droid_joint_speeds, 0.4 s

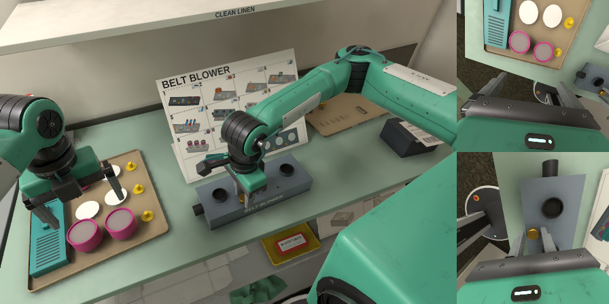R joints 87 9 -90 110 -93 90 12, 420 75 65, -1 0 -100, 100 -3 -1, 34. L joints 111 72 -99 114 101 -98 43, 491 389 187, 0 0 -100, 0 -100 0, 110. Torso joints 557. Base. Camera 96 294 610, 62 -35 -70, -52 -85 -4

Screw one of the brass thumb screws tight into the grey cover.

[0.03, 0.00, -0.02, 0.00, 0.01, -0.03, -2.08, 0.69, 0.00, 0.00, 0.00, 0.00, 0.00, 0.00, 0.00, 0.00, 0.000, 0.000, 0.000, 0.000]
